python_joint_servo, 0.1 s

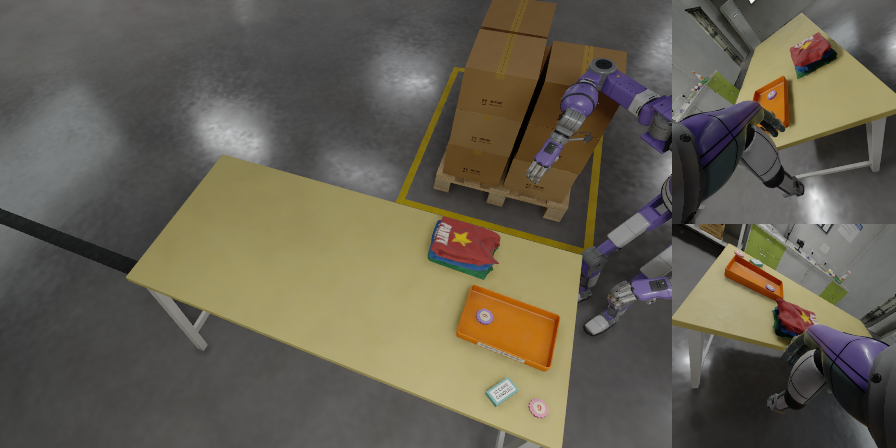R joints 100 93 -77 130 76 -52 21, 421 -307 173, 0 0 -100, 94 34 0, 59, tips 15 10 125, 21 84 125, 4 84 126, -13 84 122. L joints 78 68 -50 118 70 -64 16, 495 228 158, 0 0 -100, -87 50 0, 83, tips 15 2 124, 21 -97 126, 4 -96 125, -13 -96 122. Torso joints 420. Base. Camera 1521 468 1432, -19 -57 -80, -92 38 -5
right.servo_j([1.742, 1.621, -1.337, 2.261, 1.321, -0.899, 0.375])
right.gripper.move(0.059)
right.move_thumb(0.015, 0.010, 0.125)
right.move_index(0.021, 0.084, 0.125)
right.move_middle(0.004, 0.084, 0.126)
right.move_ring(-0.013, 0.084, 0.122)
left.servo_j([1.362, 1.179, -0.868, 2.057, 1.213, -1.111, 0.279])
left.gripper.move(0.083)
left.move_thumb(0.015, 0.002, 0.124)
left.move_index(0.021, -0.097, 0.126)
left.move_middle(0.004, -0.096, 0.125)
left.move_ring(-0.013, -0.096, 0.122)
torso.move(0.420)
base.move(0.000, 0.000, 0.000)

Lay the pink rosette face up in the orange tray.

left.move_thumb(0.015, 0.001, 0.124)
left.move_middle(0.004, -0.095, 0.125)
base.move(0.002, 0.008, -0.010)
